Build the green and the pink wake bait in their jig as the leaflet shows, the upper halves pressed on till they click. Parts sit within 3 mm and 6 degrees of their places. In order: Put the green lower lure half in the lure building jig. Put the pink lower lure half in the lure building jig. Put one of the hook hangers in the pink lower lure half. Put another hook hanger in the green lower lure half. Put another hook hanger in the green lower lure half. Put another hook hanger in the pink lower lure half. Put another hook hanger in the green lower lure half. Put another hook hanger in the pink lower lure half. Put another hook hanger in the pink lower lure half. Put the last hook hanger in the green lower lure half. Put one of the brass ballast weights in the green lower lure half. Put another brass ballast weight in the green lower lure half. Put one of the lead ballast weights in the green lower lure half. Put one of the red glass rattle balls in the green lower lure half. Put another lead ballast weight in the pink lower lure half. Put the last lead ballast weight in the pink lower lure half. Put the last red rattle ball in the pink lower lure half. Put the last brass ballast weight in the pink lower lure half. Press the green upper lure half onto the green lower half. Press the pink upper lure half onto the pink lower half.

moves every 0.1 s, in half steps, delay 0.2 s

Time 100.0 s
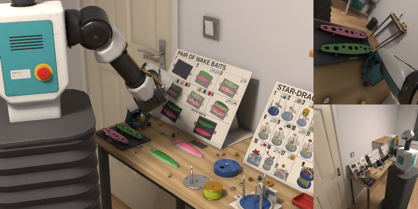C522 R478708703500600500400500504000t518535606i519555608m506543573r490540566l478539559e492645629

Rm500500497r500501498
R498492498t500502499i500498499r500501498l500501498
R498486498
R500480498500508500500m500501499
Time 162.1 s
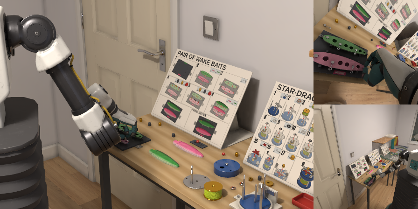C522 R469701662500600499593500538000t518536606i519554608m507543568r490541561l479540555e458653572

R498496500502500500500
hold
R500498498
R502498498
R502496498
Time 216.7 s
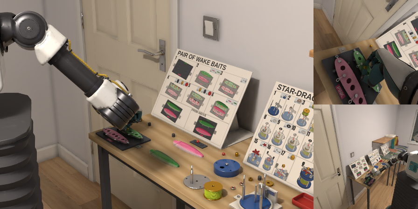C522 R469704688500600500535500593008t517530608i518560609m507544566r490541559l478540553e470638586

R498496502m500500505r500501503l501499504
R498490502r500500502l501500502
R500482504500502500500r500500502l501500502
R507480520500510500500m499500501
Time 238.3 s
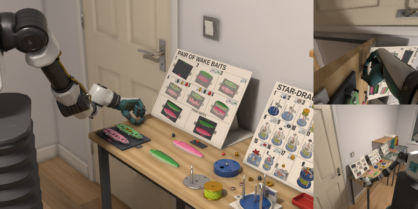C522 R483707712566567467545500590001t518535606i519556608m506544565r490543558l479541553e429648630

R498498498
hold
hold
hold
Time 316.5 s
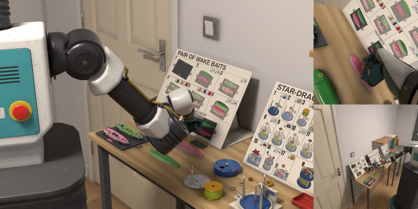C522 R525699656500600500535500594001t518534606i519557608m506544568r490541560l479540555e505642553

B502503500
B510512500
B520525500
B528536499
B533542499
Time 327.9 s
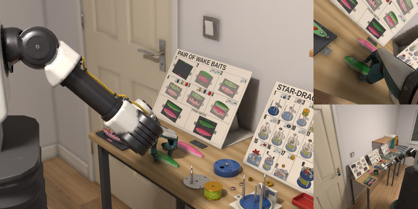C522 R503705637500600500579500562027t515518625i515577626m506543574r490540566l479539560e488637542

Rt500505500i500495500
hold
Rt500505500i500495500
Rt500504500i500495500
Rt500504500i500495500
Rt500504500i500494500
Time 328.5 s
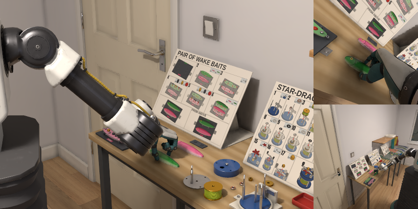C522 R503705637500600500579500562020t515522625i515572626m506543574r490540566l479539560e488637542

Rt500504499i500495499
Rt501514496i502486496m500500498r500500498l500501498
Rt501523493i503478492m500500497r500500497l500500497
Rt502526491i504476491m500500497
Rt502526491i503476491m500500497r500500497l501500497
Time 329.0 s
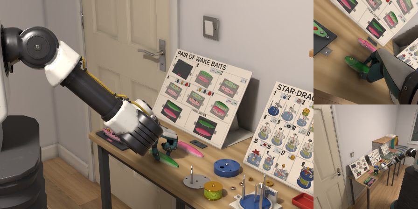C522 R503705637500600500579500562016t516525624i515568626m506543574r490540566l479539559e488637542

Rm500500497r500500497
R498492500m500500497r500500497l501501498
R498484500m500500497r500500497l500500498
R496464504
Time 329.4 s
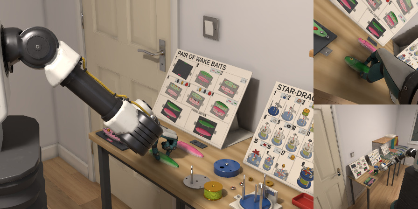C522 R503705637500600500579500562014t515526624i515567625m506544570r491540562l479539555e488637542

R491440511t502525492m500500497r500501497l500500498
R478428529
R463432552m500500497l500501498
R451448573m500501498r499501499
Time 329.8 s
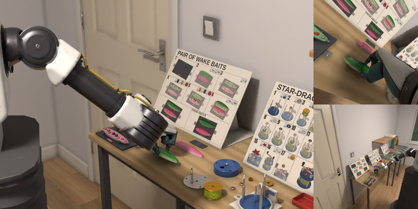C522 R503700637500600500579500562014t515526624i515567625m507544567r491540559l479540553e492632543

R443470585
R438488588
R436496588m500501499r500501499l500501500
R438498586
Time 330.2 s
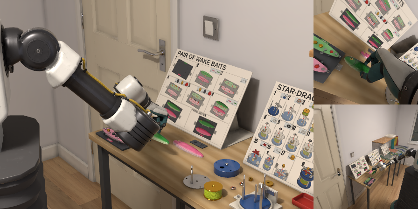C522 R494688651499600500579500562014t515526624i515567625m507544563r490541557l479541551e482641555

R438498586
R439496584
R439496584
R447502571
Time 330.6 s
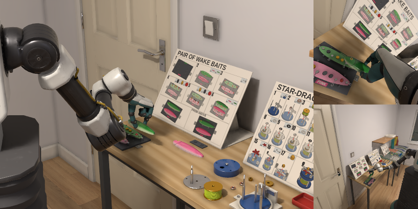C522 R481688670499600499579501562015t515526624i515567625m507545562r490542556l478541551e459649574

R463514550
R480518525
R494510508
hold
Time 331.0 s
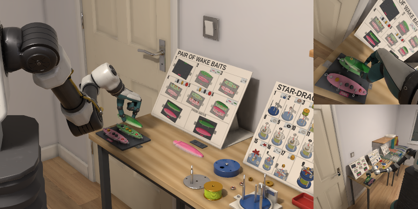C522 R470689685500600499578501562015t515526624i515567625m507545562r490542556l478541551e444646589

hold
hold
R498496498500498500500
R498498498
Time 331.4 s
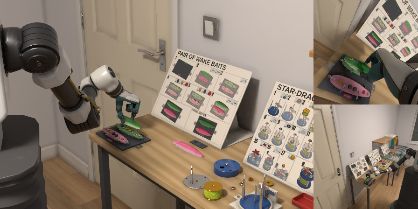C522 R470691686500600500579500562015t515526624i515567625m507545562r490542556l478541551e442645590

R500504498502498500500
R502514498
R502520498
R498518498
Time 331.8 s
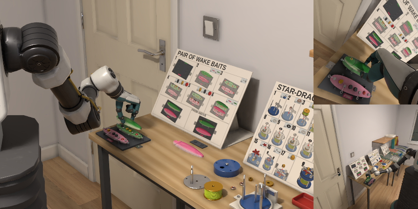C522 R470692687500600500578500563015t515526624i515567625m507545562r490542556l478541551e442646590

R496514498
R498510498502500500500
R500506498
R500506498
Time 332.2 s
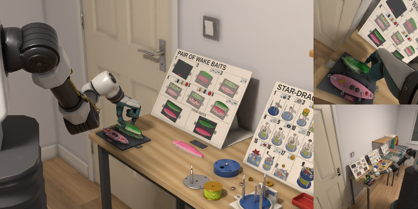C522 R470697687499600501578500563015t515526624i515567625m507545562r490542556l478541551e442646590

R498506498
R498506498
hold
hold
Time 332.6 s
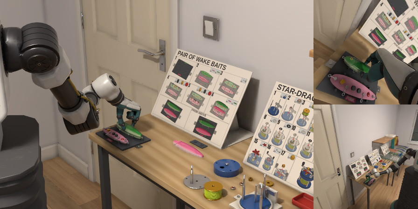C522 R470699687499600501578500563015t515526624i515567625m507545562r490542556l478541551e442646590

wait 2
R498508498
R498518498
R498526496
R498532496
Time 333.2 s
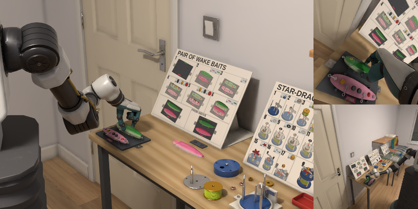C522 R470699687500600501578499563015t515526624i515567625m507545562r490542556l478541551e441646590

R498536496
R498538496
R498540496
hold
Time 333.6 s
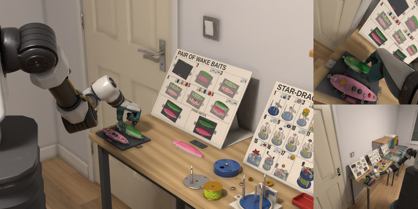C522 R470700687500600503578498563016t514525624i515566625m507545562r490542556l478541551e441645591

R496542494
hold
R496540494496500502500
hold
hold
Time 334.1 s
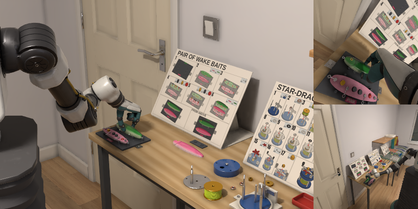C522 R470700687500600503578498563016t514524624i515566624m507545562r490542556l478541551e441645592

R496528494
R496516494
R496508494
R496502494
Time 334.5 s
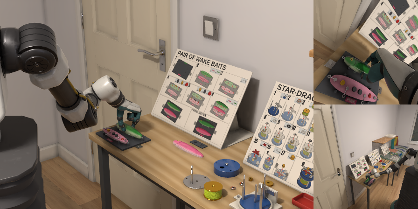C522 R470700687499600502578499563016t514524624i515566624m507545562r490542556l478541551e441645592

R496498496
R496494496
R496492496
R496490498
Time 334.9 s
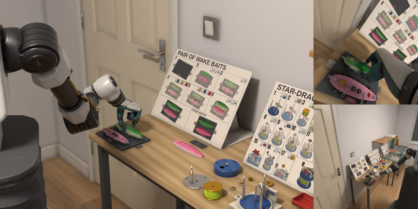C522 R470700687499600501578500563016t515525624i515566624m507545562r490542556l478541551e442646590

hold
R498492498
hold
hold
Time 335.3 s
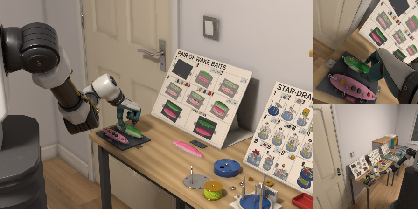C522 R470699687499600501578500563015t515526624i515567625m507545562r490542556l478541551e442646590

hold
hold
R498494496t502525492i504475491r500501500
hold
hold
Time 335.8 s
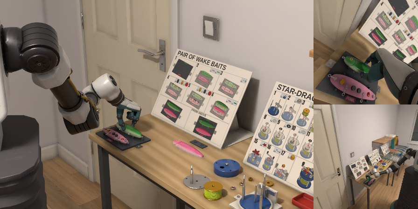C522 R470699687499600501578500563015t515526624i515567625m507545562r490542556l478541551e442646590

hold
R498498498
R498502498
hold
R498498496
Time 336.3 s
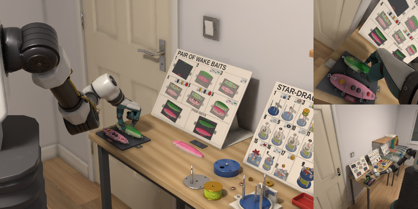C522 R470699686499600501578500563015t515526624i515567625m507545562r490543556l478542551e442646590

hold
hold
Rt501519495i504481494
Rt500506499i501493499
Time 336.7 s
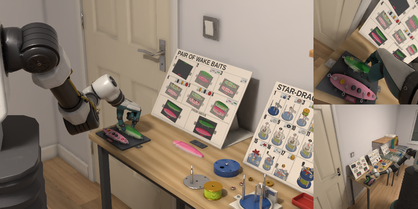C522 R470699686499600501578500563015t515526624i515567625m507545562r490543556l478542551e442646590

Rt500499500i500501500
Rt500497500i499503500
Rt500495500i500504500
Rt500492500i500508500m500499505r500499502l500499501
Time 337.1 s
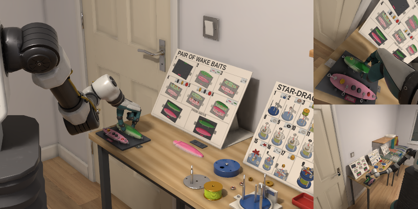C522 R470699686499600501578500563017t515525624i515568625m507545562r490543556l478542551e442646590

Rt500494500m500498507r500498506l500498505
Rt500497500i500503500m500499508r500499504l500499504
R500494498m500500506
R500482498m500500505r500500502l501500502
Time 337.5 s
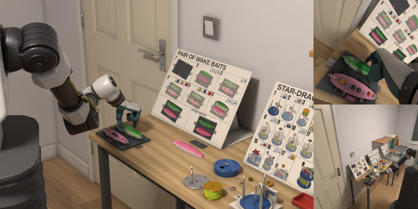C522 R470700686499600501578500563027t515518624i515576625m507544567r490542559l478540553e442646590

R502470496
R521466485l500500502
R546472471r500500502l500500502
R571482456
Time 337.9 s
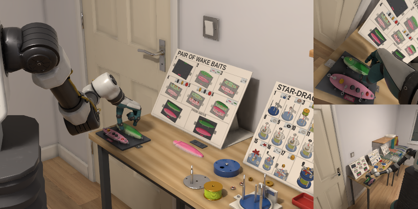C522 R470697686499600501578500563028t515517624i515576625m507543574r490541562l479540557e442646589

R585490447r500500502
R590496443l500500501
R587496447500502498500r500499501
R587496447r500499501l501499501
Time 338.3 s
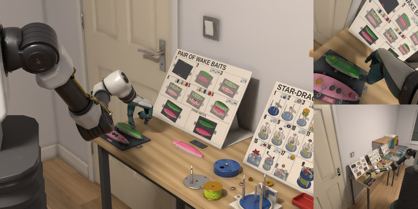C522 R484694678499600501578500563028t515517624i515576625m507543574r490541564l478540559e455647581

R588494445
R590494443498500500500
R592498444
R589506447
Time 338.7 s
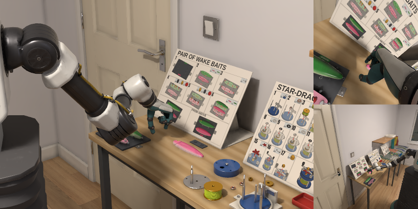C522 R503694668500600501578499562028t515517624i515576625m507543574r490540566l479539560e472644571

R581514451
R554528465
R527538482
R506528492
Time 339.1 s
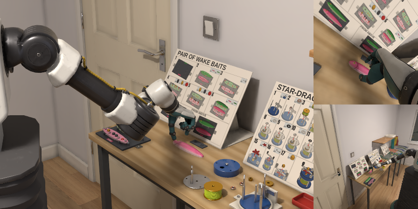C522 R521695657500600500578500562028t515517624i515576625m507543574r490540566l479539560e486635562

hold
hold
hold
hold
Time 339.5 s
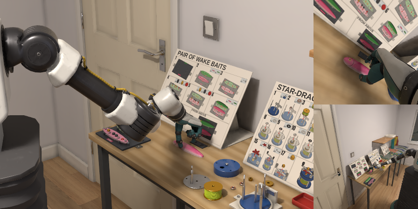C522 R525701654500600500578500562028t515517624i515576625m507543574r490540566l479539560e485636561

hold
R498498502
hold
hold
hold
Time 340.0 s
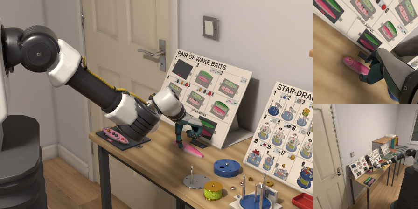C522 R525701654500600500578500562028t515517624i515576625m507543574r490540566l479539560e485636561

R498502498
R498508498
R496510500
R496508500
R498506500
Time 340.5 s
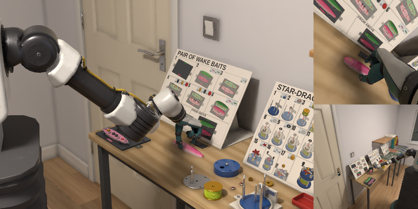C522 R525702654500600500578500562028t515517624i515576625m507543574r490540566l479539560e484637562

R500504498
hold
hold
hold
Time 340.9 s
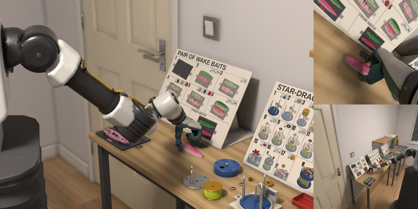C522 R525705654500600500578500562028t515517624i515576625m507543574r490540566l479539560e483638563

Rt500505500i500495500
hold
Ri500495500
Rt500504500i500495500
Rt500504500i500495500
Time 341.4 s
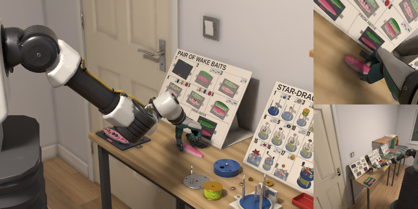C522 R525705654500600500578500562023t515520624i515573625m507543574r490540566l479539560e483638563

Rt500504500i500495500
Rt500500499i500499500
Rt501509498i502490497m500500499r500500499l500500499
Rt501519495i503481494m500500497r500500497l500500497
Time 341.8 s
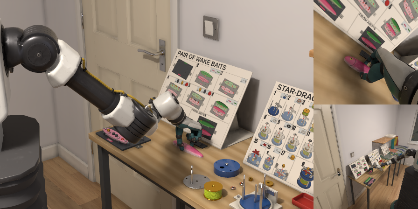C522 R525705654500600500578500562017t515524624i515569626m507543574r490540566l479539560e483638563

Rt502525492i504475491
Ri503477492m500500497r500500497l501500497
Rt503525493i504477492m500500497r500500497l501501497
R498492500t502517496i503483495m500500497
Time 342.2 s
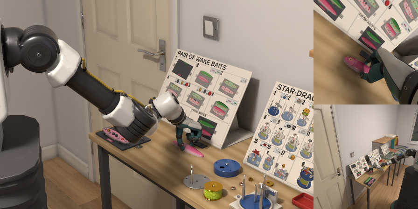C522 R525705654500600500578500562014t515525624i515566625m507544571r490540563l479539557e483638563

R498484500t501510498i501491498m500500497r500500497l500500498
R494462500m500500497r500500497l500500498
R488436501m500500497l500500498
R465424510t502511497i502488497m500500497r499501498l500501498
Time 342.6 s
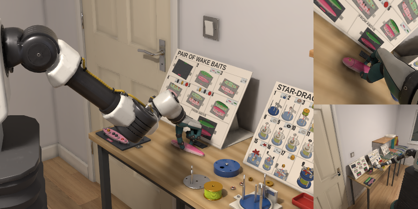C522 R525703655500600500578500562014t515525624i515566625m507544568r491540560l479539554e483638562

R439430518t502514497i502486496m500500497
R416448525t502517496i503483495m500501498l500501499
R404470530t502519495i503481494r500501499l500501499
R398486534t502522494i503479493
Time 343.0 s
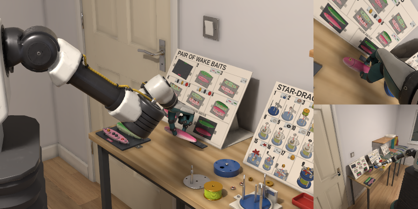C522 R517689657500600500578500562014t515526624i515566625m507544564r490541557l479540552e488633560

R394494533t503524492i504477491r500502499l500501499
R394496533t502517495i503484495m500501499
R396498534500502500500t501509498i501491498
R396498532
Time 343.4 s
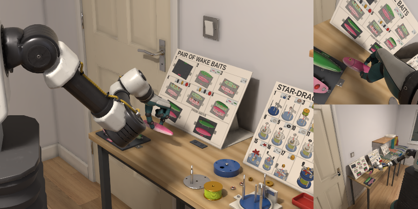C522 R495687664500600500578500562014t515526624i516565625m507545563r490542556l478542551e476643566

R396498532
R396498532
R396498532
R412504527
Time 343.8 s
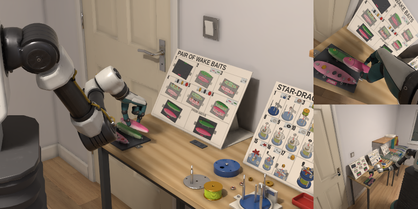C522 R474687671500600500579500561015t515525624i515566625m507545562r490543556l478542551e455651574

R441518516
R469522508
R488512501
hold
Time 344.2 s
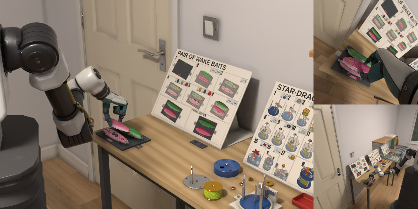C522 R458690676500600500579500562015t515525624i515566625m507545562r490543556l478542551e439652580

hold
hold
hold
R498506498502506498500
R500514496502512496500
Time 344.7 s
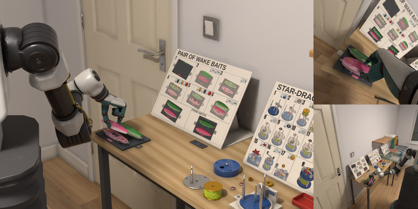C522 R457691676500600500579500561015t515525624i515566625m507545562r490543556l478542551e437652581

R500520496502512498500
R500518498
R500516498
R500510498
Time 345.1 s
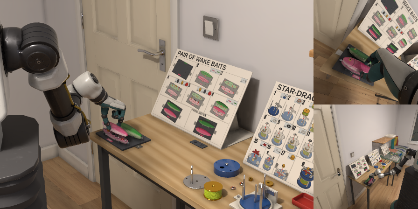C522 R458694676501600501582498557015t515525624i515566625m507545562r490543556l478542551e436653581

R500508498
R498506498
R498506498
R498506498
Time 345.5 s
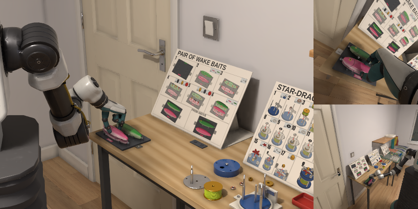C522 R458697676501600501583498556015t515525624i515566625m507545562r490543556l478542551e435653581

hold
hold
hold
hold
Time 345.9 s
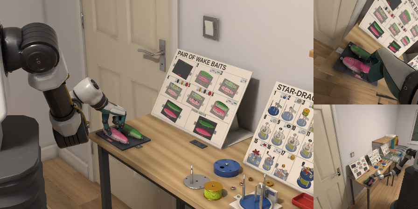C522 R458699676501600501583498556015t515525624i515566625m507545562r490543556l478542551e435653581

hold
R498498496
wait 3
R498508498
R498518498
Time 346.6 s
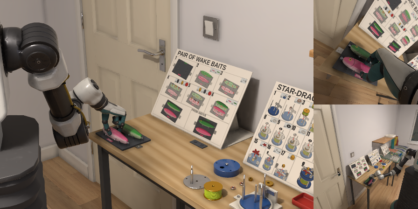C522 R458699676501600501583498556015t515526624i515566625m507545562r490543556l478542551e435653580

R498526496t502513497i502488497
R498532496498500500500t502516496i502485496
R498536496t502518495i503482494
R498538496t502520494i504480493
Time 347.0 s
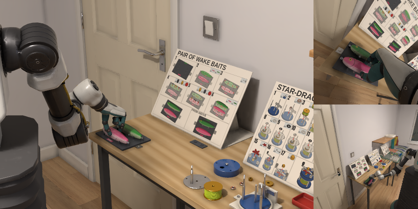C522 R458700676502600503583497556015t515525624i515566625m507545562r490543556l478542551e435653581

R498540496t502523493i504478492
R496540496t503525493i504478492
hold
Rt503525493
